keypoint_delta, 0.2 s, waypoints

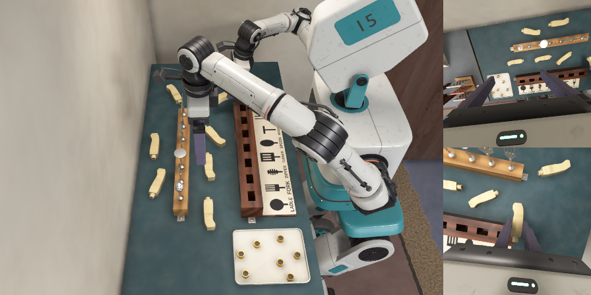R 32 1004 1152, -23 97 -3, -8 1 100, 29. L -52 767 700, 0 100 0, -3 0 100, 128. Base. Camera 1106, 0 75 66, 100 0 0

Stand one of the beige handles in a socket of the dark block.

R489483467544506515546505496 L500500499500500501500500501 B500500500
